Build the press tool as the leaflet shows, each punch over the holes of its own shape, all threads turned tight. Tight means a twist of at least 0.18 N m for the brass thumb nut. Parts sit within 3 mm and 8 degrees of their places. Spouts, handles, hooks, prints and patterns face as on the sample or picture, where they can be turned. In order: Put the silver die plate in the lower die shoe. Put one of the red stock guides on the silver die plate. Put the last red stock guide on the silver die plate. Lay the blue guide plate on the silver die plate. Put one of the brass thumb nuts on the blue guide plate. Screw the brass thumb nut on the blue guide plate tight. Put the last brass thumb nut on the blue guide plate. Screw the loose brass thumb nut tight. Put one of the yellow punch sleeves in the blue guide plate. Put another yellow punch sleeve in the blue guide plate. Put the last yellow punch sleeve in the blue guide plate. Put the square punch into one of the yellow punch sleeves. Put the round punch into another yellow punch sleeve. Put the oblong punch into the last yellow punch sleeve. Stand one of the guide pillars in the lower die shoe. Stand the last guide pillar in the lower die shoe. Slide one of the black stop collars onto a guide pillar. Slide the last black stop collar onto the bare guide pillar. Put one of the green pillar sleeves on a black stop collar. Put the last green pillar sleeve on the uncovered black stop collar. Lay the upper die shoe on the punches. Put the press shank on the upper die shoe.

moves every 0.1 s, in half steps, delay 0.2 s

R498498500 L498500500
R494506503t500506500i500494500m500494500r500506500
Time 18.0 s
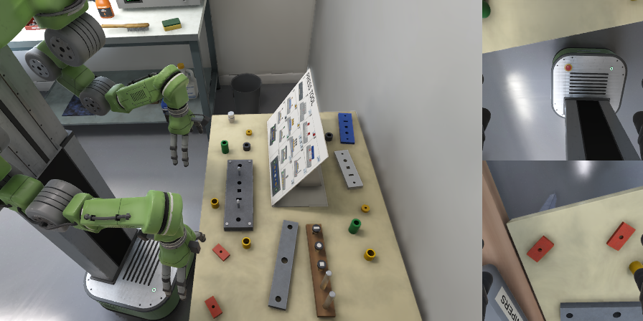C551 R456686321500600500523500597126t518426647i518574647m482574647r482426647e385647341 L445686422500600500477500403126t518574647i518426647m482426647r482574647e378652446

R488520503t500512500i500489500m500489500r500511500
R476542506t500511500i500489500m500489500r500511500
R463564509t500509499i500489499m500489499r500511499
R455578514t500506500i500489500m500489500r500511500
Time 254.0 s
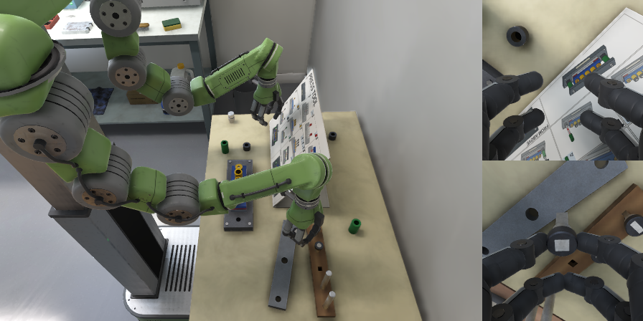C551 R530698346501599487570509571018t519483646i518517646m482506642r482495642e455648344 L512691457500600500576500565033t519525647i518476646m482476647r482524646e440652443

R447486566513420506500
R445486565514420504500
R445484567514418502500
R447484566514418500500
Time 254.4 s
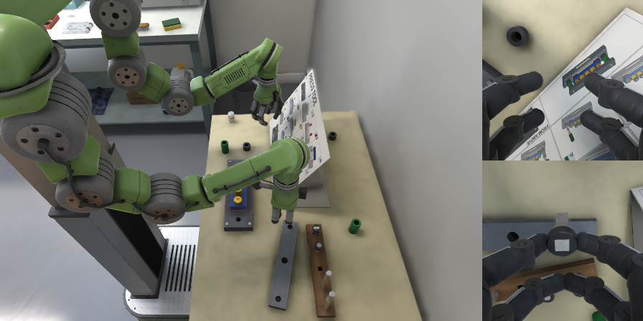C551 R517695363501600498509501600018t519483646i518517646m482506642r482495642e443649346 L512691457500600500576500565033t519525647i518476646m482476647r482524646e440652443

R447484566514420498500
R445484565515420496500
R445486565513420494500
R447484566513420490500
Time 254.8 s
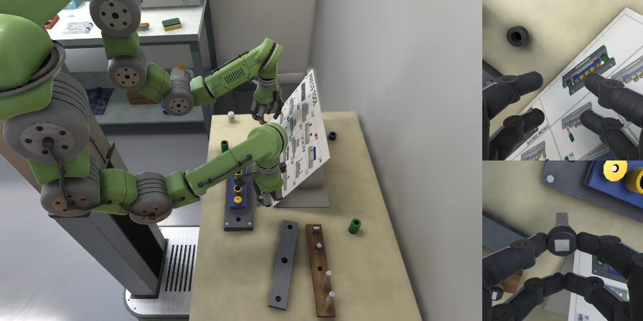C551 R505691378501600509450493586018t519483646i518517646m482506642r482496642e435649346 L512691457500600500576500565033t519525647i518476646m482476647r482524646e440652443

R447484564513420490500
R447486562514422488500
R449490562514426486500
R457496553512438487500
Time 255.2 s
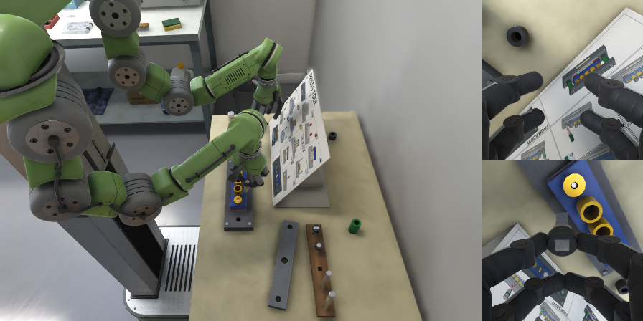C551 R494688392501598519409493541018t519483646i518517646m482506642r482495642e429649345 L512691457500600500576500565033t519525647i518476646m482476647r482524646e440652443

R464502540510450489500
R477508523507468493500
R488510513504484497500
R495506505502494498500
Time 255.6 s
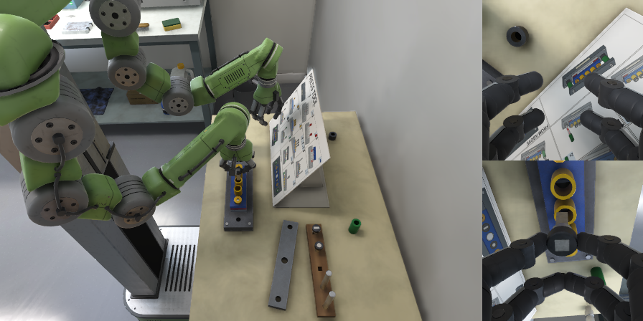C551 R487688401500597525400499505018t519483646i518517646m482506642r482495642e426650345 L512691457500600500576500565033t519525647i518476646m482476647r482524646e440652443

R498500500
hold
hold
R498502500
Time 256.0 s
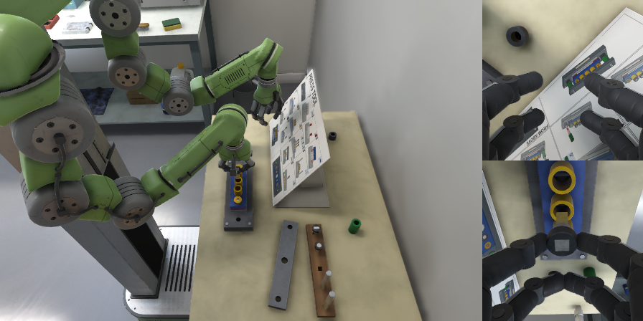C551 R486690403500596526400500501018t519483646i518517646m482506642r482495642e425651344 L512691457500600500576500565033t519525647i518476646m482476647r482524646e440652443

R498506502498500500500
R498512502496500499500
R498516500
R498516500
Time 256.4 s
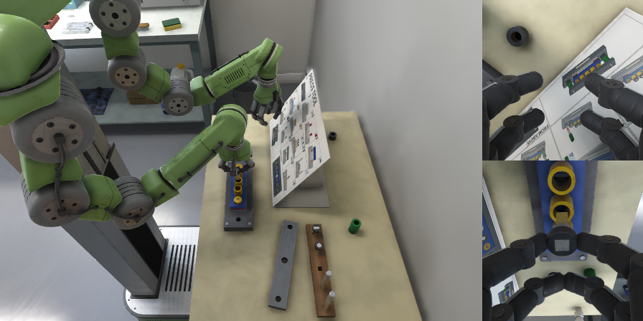C551 R486691403500597525400500501018t519483646i518517646m482506642r482495642e425651344 L512691457500600500576500565033t519525647i518476646m482476647r482524646e440652443

R496512499
R496508499500500498500
R498504498
hold
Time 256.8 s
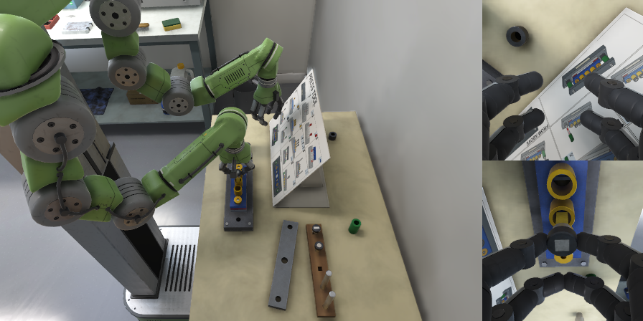C551 R486694403501597525400500501018t519483646i518517646m482506642r482495642e425652344 L512691457500600500576500565033t519525647i518476646m482476647r482524646e440652443

hold
hold
R498506500
R496516499
R496522499
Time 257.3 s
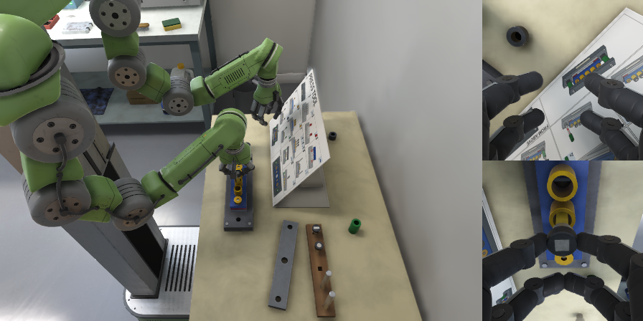C551 R486695403501597525400501501018t519483646i518517646m482506642r482495642e424652344 L512691457500600500576500565033t519525647i518476646m482476647r482524646e440652443

R498526500
R498524498
R498518498
R498510500
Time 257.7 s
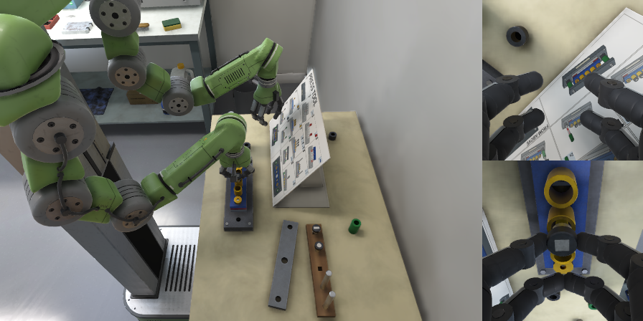C551 R486699403501597525400501501018t519483646i518517646m482506642r482495642e424653344 L512691457500600500576500565033t519525647i518476646m482476647r482524646e440652443

R498506500
Rt499522490i500472487
hold
hold
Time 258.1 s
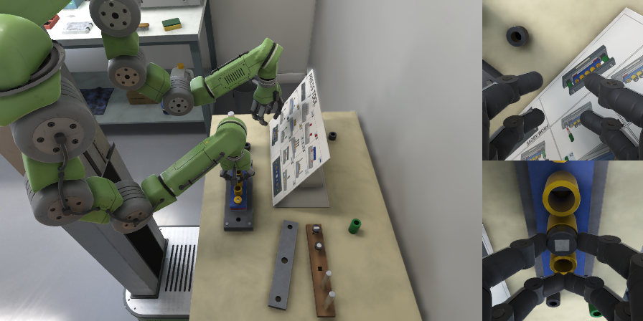C551 R486703403501597525400501501018t519483646i518517646m482506642r482495642e423654343 L512691457500600500576500565033t519525647i518476646m482476647r482524646e440652443

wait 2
Rt500511496i500485495m500492497r500508497
R498498498t501500500i500499500m500499500r500501500
Rt500499500i500501500m500501500r500499500
Rt500499500i500501500m500501500r500499500
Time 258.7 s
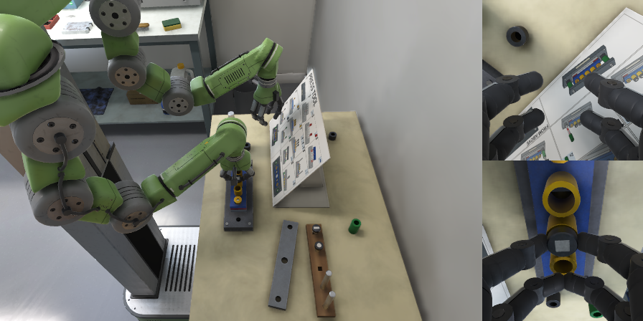C551 R486703403501597525400501501019t518483646i518518646m482506642r482495642e423654343 L512691457500600500576500565033t519525647i518476646m482476647r482524646e440652443

R498498500t500498499i500501499m500502499r500498499
Rt500498500i500502500m500502500r500498500
Rt500492500i500507500m500512502r500487502
Rt500494500m500514503r500485503
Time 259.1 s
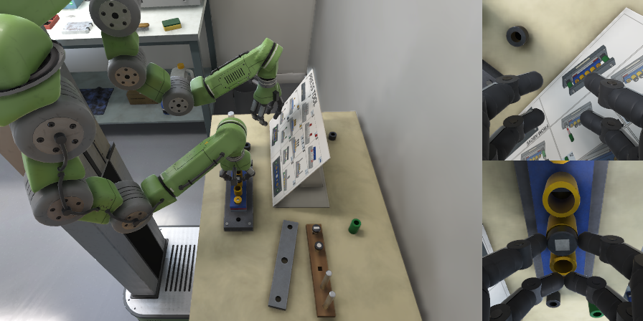C551 R486702403501597525400501501024t518480646i518520646m482509642r482493642e423654343 L512691457500600500576500565033t519525647i518476646m482476647r482524646e440652443

R498492498t500496500i500504500m500513503r500485503
R498484498m500508502r500491502
R501472496m500505502r500495502
R505462493500496500500r500497501
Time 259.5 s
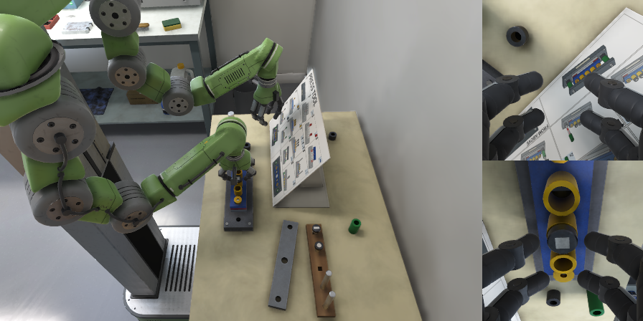C551 R486701403501597525400501501036t518474646i518526647m482523645r482477645e423653343 L512691457500600500576500565033t519525647i518476646m482476647r482524646e440652443

R517462480498486500500
R533470464496476497500
R552486444494464497500
R566502432492456497500
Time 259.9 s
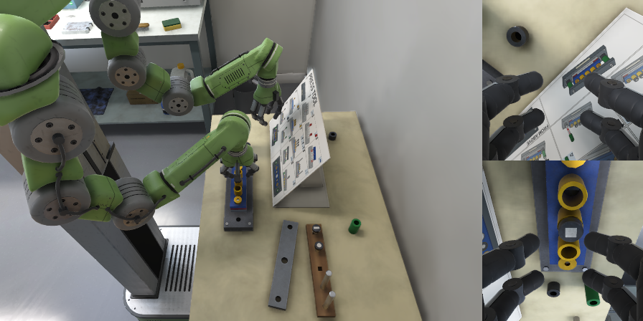C551 R490693399500597524400502491036t518474646i518526647m482525647r482474646e426651345 L512691457500600500576500565033t519525647i518476646m482476647r482524646e440652443

R575514423493450495500
R578518418495446495500
R578520418494446497500
R578520418494444497500
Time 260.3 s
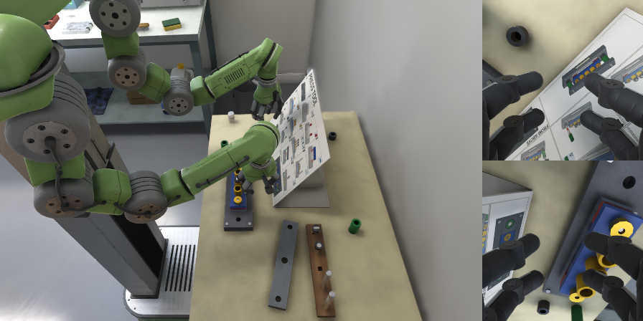C551 R504695385495598519408503461036t518474646i518526647m482525647r482474646e434648346 L512691457500600500576500565033t519525647i518476646m482476647r482524646e440652443

R578520418494444497500
R580520418496446497500
R580522418498446498500
R577520420498446500500
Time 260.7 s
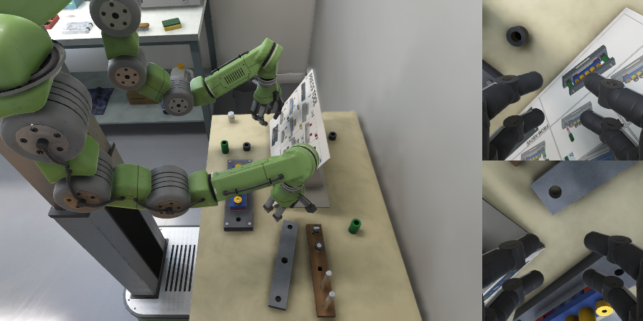C551 R521700367489599513432501427036t518474646i518526647m482525647r482474646e450643346 L512691457500600500576500565033t519525647i518476646m482476647r482524646e440652443

R566518430498452500500
R554516443498462500500
R538514461498474498500
R521508479500482498500
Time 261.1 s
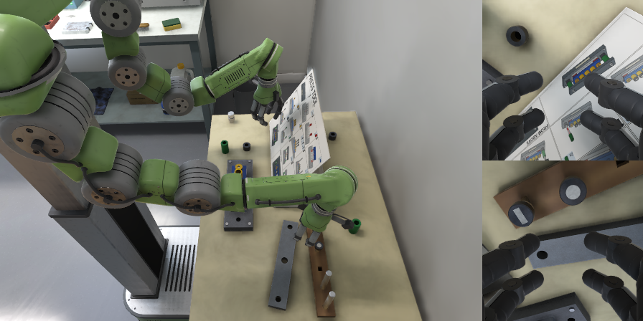C551 R537705350483598507463500407036t518474646i518526647m482525647r482474646e468635342 L512691457500600500576500565033t519525647i518476646m482476647r482524646e440652443

R507504491
R500498498498498498500
R498498500
hold
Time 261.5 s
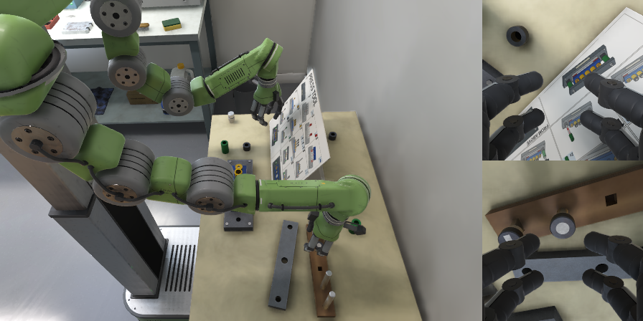C551 R541706346483598505473501404036t518474646i518526647m482525647r482474646e476631341 L512691457500600500576500565033t519525647i518476646m482476647r482524646e440652443

R498500500
R498506500
R498512500
R498520500
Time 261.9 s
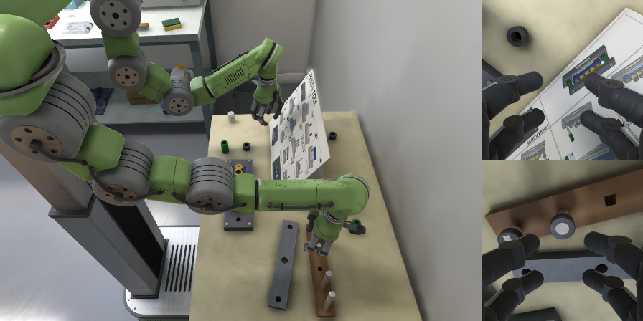C551 R541707346483598505473500404036t518474646i518526647m482525647r482474646e476631341 L512691457500600500576500565033t519525647i518476646m482476647r482524646e440652443

R496528499
R496526499
R498516500
hold
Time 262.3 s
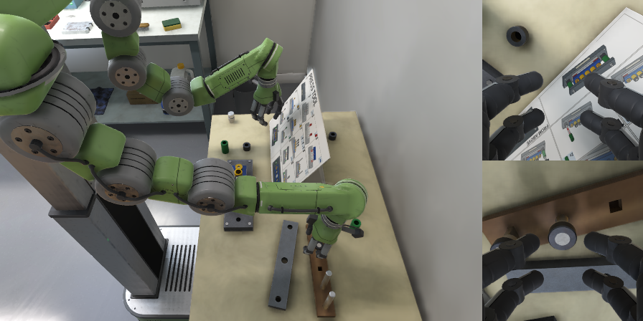C551 R541712346483598505473500404036t518474646i518526647m482525647r482474646e476632341 L512691457500600500576500565033t519525647i518476646m482476647r482524646e440652443

hold
hold
hold
R496500499t500505500i500494500m500494500r500505500
R496502499t500511500i500489500m500488500r500511500
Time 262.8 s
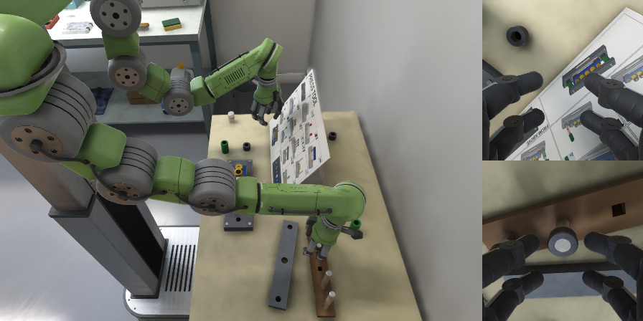C551 R541713346483598505473500404036t518474646i518526647m482525647r482474646e477632341 L512691457500600500576500565033t519525647i518476646m482476647r482524646e440652443

Rt500512500i500488500m500488500r500511500
Ri500492500m500496500r500508500
Rt500504498i500492497m500494497r500506498
Rt500511494i500480491m500484492r500514493
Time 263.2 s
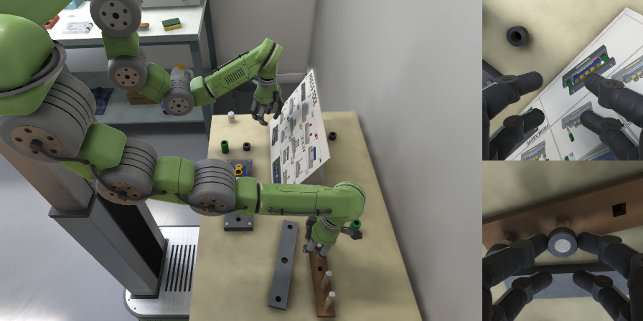C551 R541714346483599505473500404021t518482647i518519648m482515647r482485646e477633341 L512691457500600500576500565033t519525647i518476646m482476647r482524646e440652443

R496492499t500518490i500470484m500475486r500523487
R496482499t500519491i500472486m500480489r500519489
R496468501500502500500t500522491i500471486m500483492r500517492
R491458507500504500500m500484492r500516492
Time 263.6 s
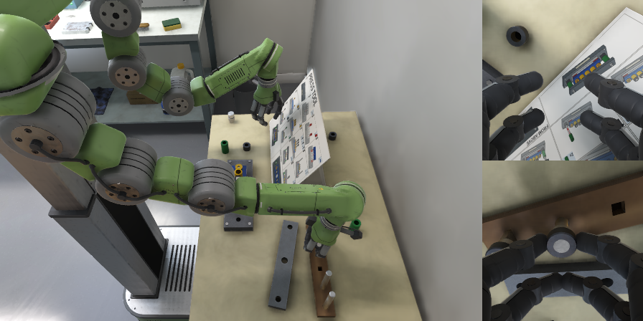C551 R541713346483598505473500404019t518482646i518517646m482505641r482494642e476633341 L512691457500600500576500565033t519525647i518476646m482476647r482524646e440652443

R479450521500512498500
R464450540498520498500
R448456558498530500500
R436462574498540500500e437516522 Le504502501
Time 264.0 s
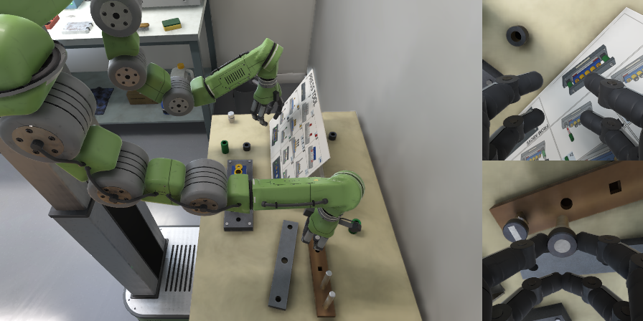C551 R538704349485599506467500406018t518483646i518517646m482504642r482494642e472633342 L512691457500600500576500565033t519525647i518476646m482476647r482524646e440652443

R426468583500544498500
R424472587500546498500
R424476587500548500500
R426474587502548502500
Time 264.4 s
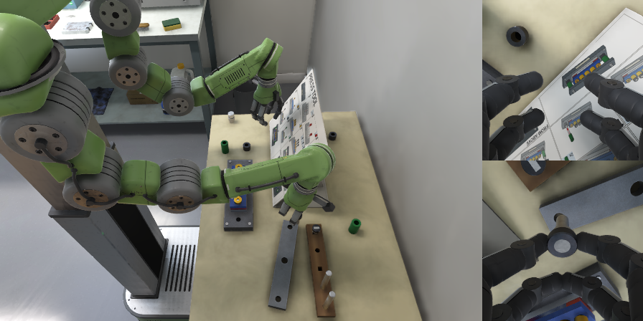C551 R524696365489599509441500419018t518483646i518517646m482504642r482494642e457637346 L512691457500600500576500565033t519525647i518476646m482476647r482524646e440652443

R424474587502548502500
R424474587502548502500
R424474587502548502500
R424474587504546503500
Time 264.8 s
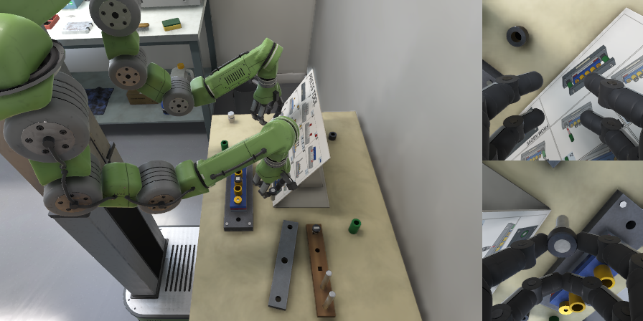C551 R509691384493599512416501445018t518483646i518517646m482504642r482494642e443642349 L512691457500600500576500565033t519525647i518476646m482476647r482524646e440652443

R426482583504544503500
R433490576504542503500
R446500559504534503500
R460512543504524503500
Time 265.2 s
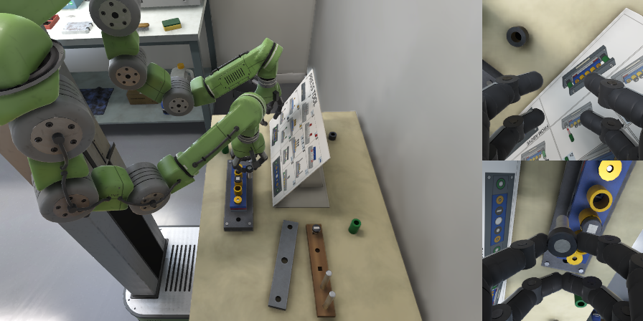C551 R493686403497599515403501477018t518483646i518517646m482504642r482494642e435645350 L512691457500600500576500565033t519525647i518476646m482476647r482524646e440652443

R476518525502514500500
R488518511502506500500
R496510501
hold
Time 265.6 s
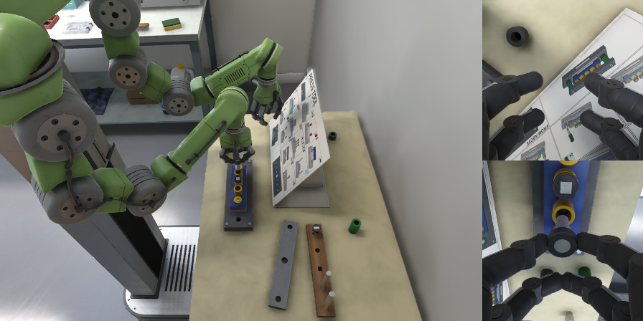C551 R486689411499599517400500493018t518483646i518517646m482504642r482494642e431649351 L512691457500600500576500565033t519525647i518476646m482476647r482524646e440652443

hold
R498502498
R498508500
R498512500502500498500
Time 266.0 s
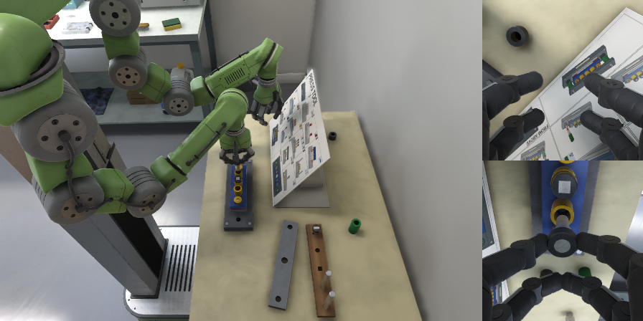C551 R486690411499598518400500493018t518483646i518517646m482504642r482494642e431650351 L512691457500600500576500565033t519525647i518476646m482476647r482524646e440652443

R498514500
R496514497
R498510498
R498508498
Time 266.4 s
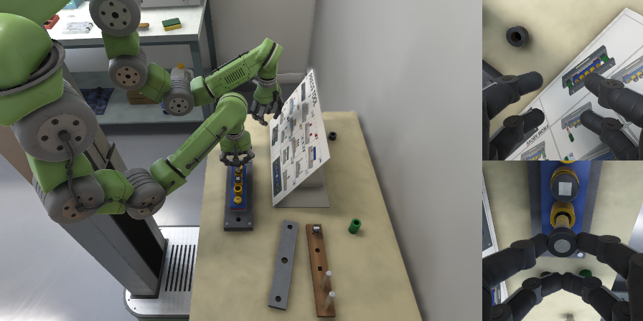C551 R486693411499598518400501493018t518483646i518517646m482504642r482494642e430651350 L512691457500600500576500565033t519525647i518476646m482476647r482524646e440652443

R498506498
hold
hold
hold
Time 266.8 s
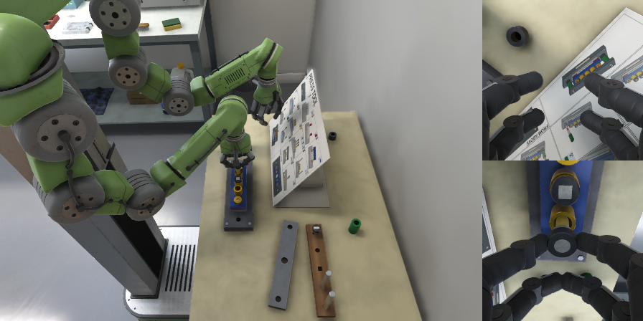C551 R486695411499598518400501493018t518483646i518517646m482504642r482494642e430651350 L512691457500600500576500565033t519525647i518476646m482476647r482524646e440652443

R498504500
R498514500
R496522497
R496524497
R498522498
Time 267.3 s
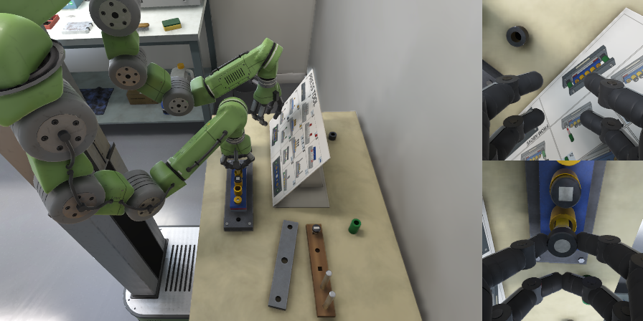C551 R486697411499598518400501493018t518483646i518517646m482504642r482494642e430652350 L512691457500600500576500565033t519525647i518476646m482476647r482524646e440652443

R498518498
R498510498
R498504500
R498502500
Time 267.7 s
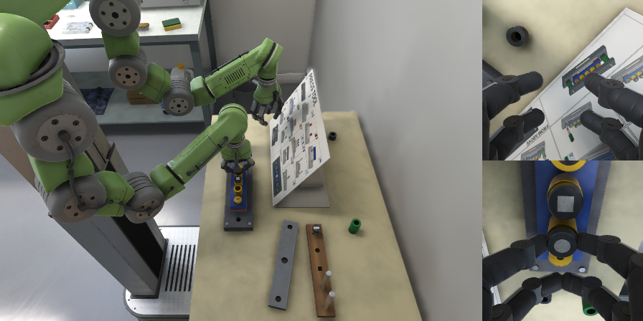C551 R486702411499598518400501493018t518483646i518517646m482504642r482494642e429653349 L512691457500600500576500565033t519525647i518476646m482476647r482524646e440652443

hold
hold
hold
R498498498t500511496i500484494m500492496r500509496
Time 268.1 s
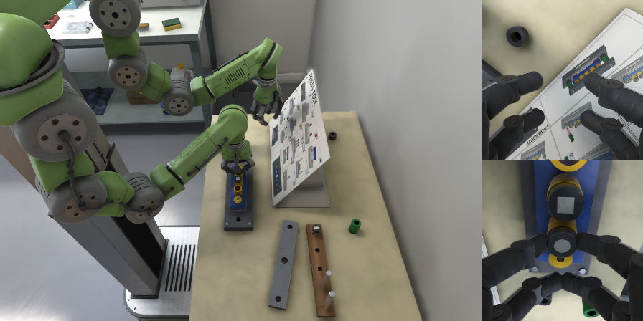C551 R486703411499598518400501493018t518483646i518517646m482504642r482494642e429653349 L512691457500600500576500565033t519525647i518476646m482476647r482524646e440652443

R498496498t500499500i500499500m500499500r500501500
Ri500501500m500501500r500499500
Rt500499500i500501500m500501500r500498500
Rt500499500i500502500m500502500
Rt500498500i500502500m500502500r500498500
Rt500492499i500508499m500513502r500488502
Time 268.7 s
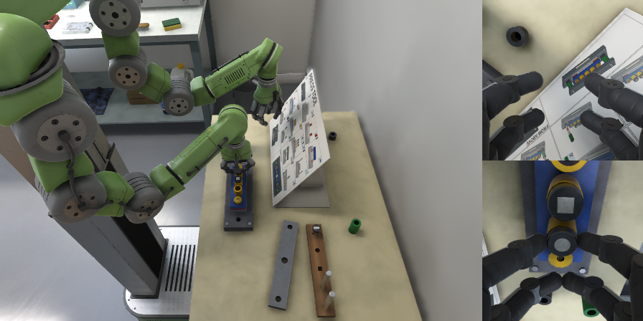C551 R486702411499598518400501493023t518481647i518520647m482506642r482491643e429653349 L512691457500600500576500565033t519525647i518476646m482476647r482524646e440652443

Rt500494500i500506500m500516503r500486503
R498492498i500504500m500515503r500487503
R498484498m500509502r500492502
R501472496498504500500m500505501r500495501
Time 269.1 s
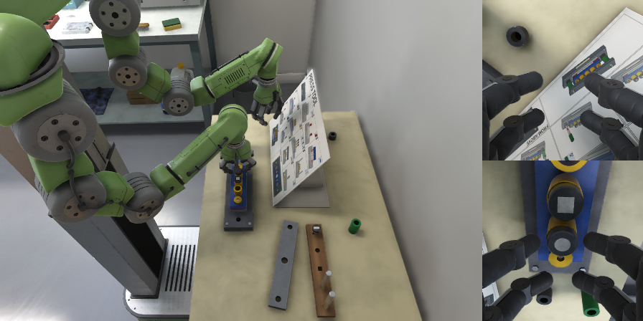C551 R486702411499598518400501493036t518474647i518526647m482518645r482481645e429653349 L512691457500600500576500565033t519525647i518476646m482476647r482524646e440652443

R507462491498512502500m500503501
R519464480497526504500
R533474468495542505500
R546492456493560507500
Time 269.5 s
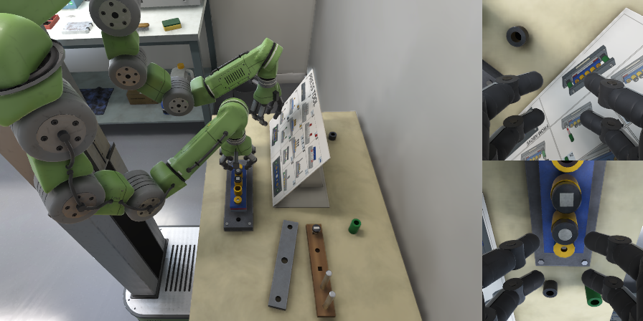C551 R487696410500598518400500499036t518474647i518526647m482525646r482475646e430652350 L512691457500600500576500565033t519525647i518476646m482476647r482524646e440652443

R558504447491572509500
R559512439491578507500
R555514435489582505500
R550514428490582503500
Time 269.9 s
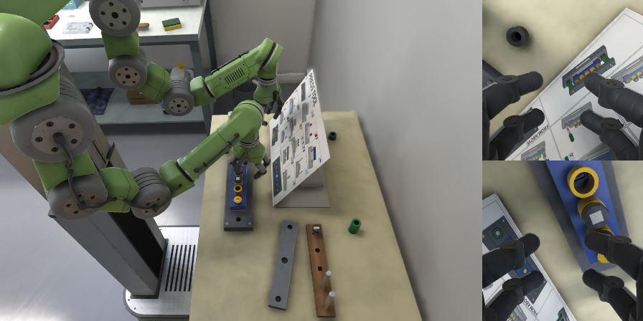C551 R498695400501599512411495545036t518474647i518526647m482526647r482474646e434651351 L512691457500600500576500565033t519525647i518476646m482476647r482524646e440652443

R547514424492582501500
R543514419492582499500
R541512419492582499500
R543514421492580497500
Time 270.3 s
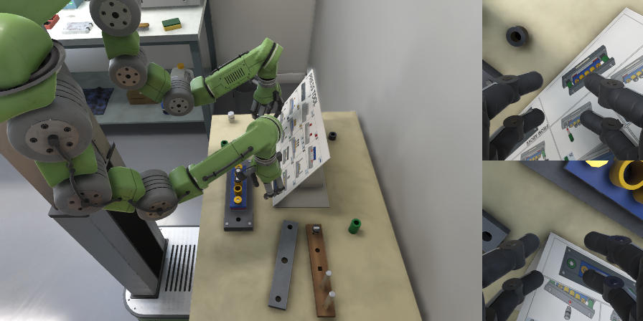C551 R510698384503600504454498589036t518474647i518526647m482526647r482474646e439651350 L512691457500600500576500565033t519525647i518476646m482476647r482524646e440652443

R547514424493582495500
R555514433495582493500
R566514444495582493500e522502499 Le498492500
R578512458493582491500e564488505
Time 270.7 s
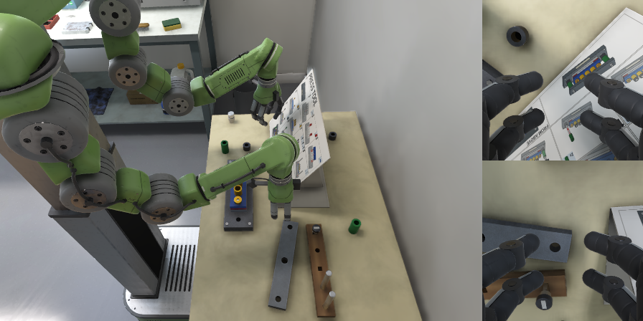C551 R522702365506600496522503597036t518474647i518526647m482526647r482474646e445652347 L512691457500600500576500565033t519525647i518476646m482476647r482524646e440652443

R585512469493580491500e575476510
R582510477495572489500
R569508481498560488500
R548504488499544490500
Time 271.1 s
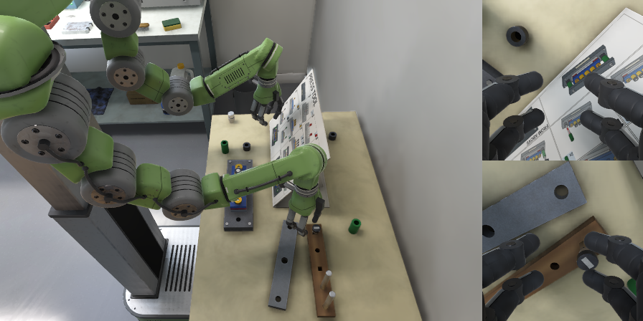C551 R538705357506599488569504573036t518474647i518526647m482526647r482474646e456650348 L512691457500600500576500565033t519525647i518476646m482476647r482524646e440651443

R527502494499526492500
R510500497499512496500
hold
hold
